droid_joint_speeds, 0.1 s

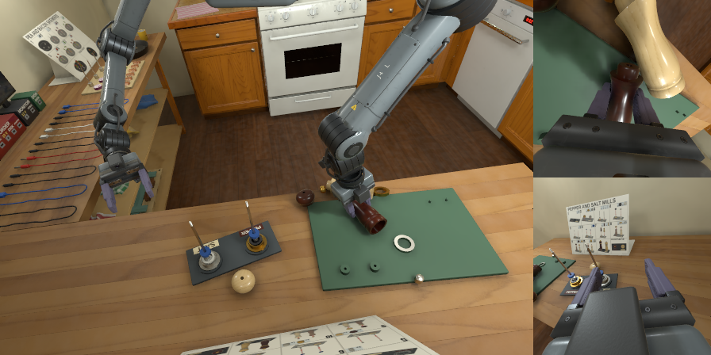R joints 15 43 -41 87 -9 15 38, 580 -171 186, 70 69 -18, 70 -71 0, 78. L joints 79 39 -132 91 -57 -12 -173, 371 354 37, -13 24 -96, -67 69 26, 41. Torso joints 700. Base. Camera 898 328 686, -64 -28 -71, -29 95 -11

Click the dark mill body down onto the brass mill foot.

[0.00, -0.01, 0.00, -0.01, 0.00, 0.00, 0.00, 0.17, 0.11, 0.07, 0.01, 0.12, -0.09, 0.01, 0.02, 0.66, 0.002, 0.000, 0.000, 0.00]
